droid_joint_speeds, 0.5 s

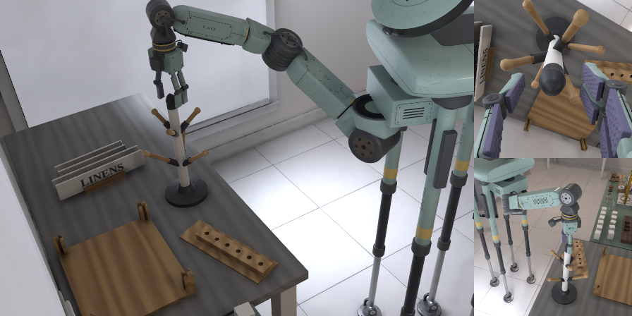R joints 49 124 -85 53 -65 111 143, 781 -170 367, 4 0 -100, -75 66 -3, 66. Torso joints 605. Base. Camera 683 1168 1101, -5 -81 -59, -99 11 -7

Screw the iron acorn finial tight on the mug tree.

[0.82, -0.22, 0.83, 0.99, -0.20, -0.34, 0.35, 0.45, 0.004, 0.000, 0.000, 0.000]
